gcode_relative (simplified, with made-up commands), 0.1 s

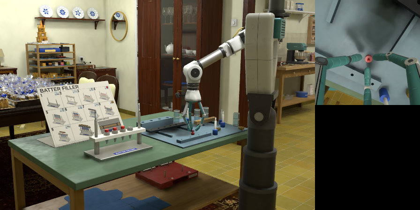R 399 -356 43, -1 0 -100, -43 -90 0, 28, tips 0 -20 199, 18 11 199, -17 10 200. Base. Camera -200 1322 507, 42 -89 -19, -90 -43 0

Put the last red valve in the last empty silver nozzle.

G91 G1 X-0.1 Y0.3 Z-5.2 A0.0 B0.0 C0.0 S27.9
